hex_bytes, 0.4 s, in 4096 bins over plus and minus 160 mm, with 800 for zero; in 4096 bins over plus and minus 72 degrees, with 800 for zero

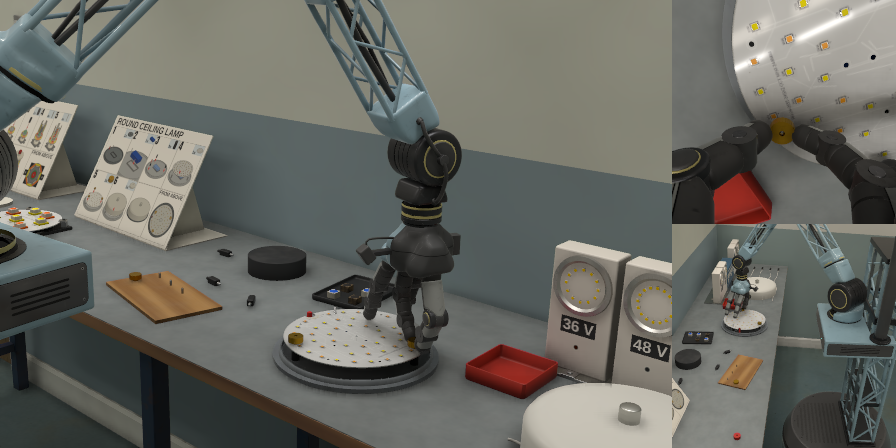R 135 510 1214, 1 100 0, -37 0 93, 17, tips 0 -23 176, 30 105 171, 0 17 177, -30 102 173. Camera 570, 1 27 96, 100 -2 0

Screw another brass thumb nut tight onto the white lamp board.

7EB7F17FC7F87FED47FD380080080080077E8408008008008007CC81B
